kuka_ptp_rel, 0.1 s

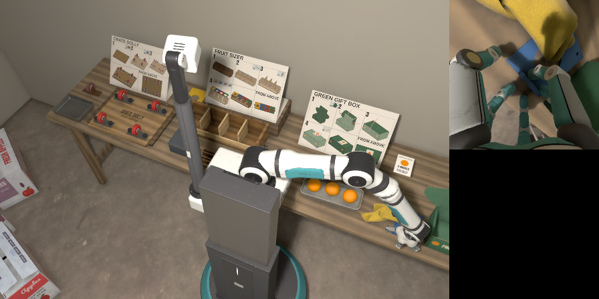R joints 80 69 74 37 38 -19, 257 -611 24, 37 -1 -93, -2 -100 0, 79, tips 0 -70 147, 23 -8 146, 21 30 147, -22 29 146, -23 -7 146. Torso joints 824. Base. Camera -729 -339 1653, 54 32 -78, 44 -90 -7

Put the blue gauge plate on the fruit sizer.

PTP_REL {A1 -0.25, A2 -0.29, A3 0.12, A4 -3.01, A5 -0.41, A6 2.70}
GRIP(79.4)
